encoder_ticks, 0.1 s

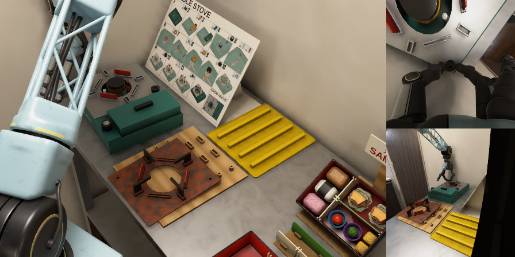R joints -18 59 39 80 -41 56 -116, 659 516 95, -1 0 -100, -100 -4 1, 20, tips 0 -23 175, 30 113 166, 0 21 177, -30 114 165. Torso joints 589. Camera -116 -457 969, 61 41 -68, 56 -83 1
1846,2723,2494,2954,1586,2685,726,20,0,-23,175,30,113,166,0,21,177,-30,114,165,589

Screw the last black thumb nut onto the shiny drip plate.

1816,2705,2439,2953,1638,2666,948,6,0,-12,172,30,105,171,0,6,172,-30,106,170,589
